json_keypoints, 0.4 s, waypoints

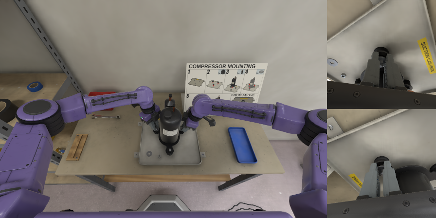R 487 -110 41, 5 24 -97, -99 17 0, 12. L 497 46 41, -16 -18 -97, 75 -66 0, 14. Base. Head 0 52. Camera 126 0 667, 62 0 -79, 0 -100 0
{"right": {"points": [481.9, -139.0, 157.5, 503.3, -113.1, 41.2, 471.6, -107.6, 41.1]}, "left": {"points": [516.5, 67.6, 157.8, 509.4, 34.5, 41.4, 484.2, 56.8, 41.5]}, "base": [0.0, 0.0, 0.000], "head": [-0.001, 0.908]}

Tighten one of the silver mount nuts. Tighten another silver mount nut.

{"right": {"points": [470.7, -134.5, 158.6, 492.4, -113.7, 42.0, 474.7, -104.4, 42.1]}, "left": {"points": [523.8, 58.0, 157.9, 504.5, 34.5, 41.3, 494.1, 51.6, 41.3]}, "head": [0.002, 0.905]}
